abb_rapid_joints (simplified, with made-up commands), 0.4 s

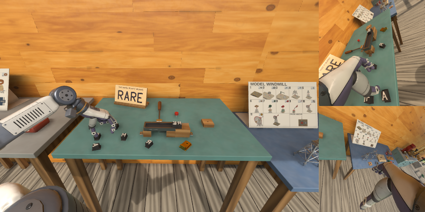R joints 118 45 -77 99 -95 98 -128, 537 -198 332, 0 0 -100, 100 0 0, 96, tips 15 -12 123, 21 106 124, 4 106 125, -13 107 122, -28 104 102. L joints 102 121 -88 107 108 -72 -33, 307 574 89, 0 -1 -100, -95 31 0, 52, tips 15 -13 124, 24 -80 126, 7 -80 125, -10 -40 66, -21 -39 60. Torso joints 593. Head 42 28. Camera 117 62 483, 65 59 -47, 67 -74 0
T_ROB_R: MoveAbsJ [118.2,45.2,-76.6,98.6,-95.1,97.9,-127.6], v10, fine, tool0;
T_ROB_R: g_MoveTo 96.0;
T_ROB_R: Set_thumb [14.9,-12.0,123.1];
T_ROB_R: Set_index [21.1,105.6,124.2];
T_ROB_R: Set_middle [3.9,106.3,125.3];
T_ROB_R: Set_ring [-12.5,106.7,121.6];
T_ROB_R: Set_little [-28.1,104.4,102.2];
T_ROB_L: MoveAbsJ [102.0,120.9,-88.2,107.3,107.5,-72.0,-32.8], v10, fine, tool0;
T_ROB_L: g_MoveTo 51.9;
T_ROB_L: Set_thumb [14.9,-13.3,124.4];
T_ROB_L: Set_index [24.0,-80.1,125.7];
T_ROB_L: Set_middle [6.7,-80.2,125.1];
T_ROB_L: Set_ring [-10.0,-40.1,66.3];
T_ROB_L: Set_little [-21.1,-38.8,59.8];
Set_torso [592.8];
Set_head [42.4,28.1];

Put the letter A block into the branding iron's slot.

T_ROB_R: MoveAbsJ [118.1,45.2,-76.6,98.6,-95.1,97.9,-127.6], v10, fine, tool0;
T_ROB_L: MoveAbsJ [103.5,123.3,-92.8,99.8,114.0,-78.2,-55.2], v150, fine, tool0;
T_ROB_L: g_MoveTo 52.2;
T_ROB_L: Set_thumb [14.9,-12.8,124.5];
T_ROB_L: Set_index [24.0,-80.6,125.8];
T_ROB_L: Set_middle [6.7,-80.3,125.0];
T_ROB_L: Set_ring [-10.1,-40.7,65.9];
T_ROB_L: Set_little [-20.8,-38.7,59.8];
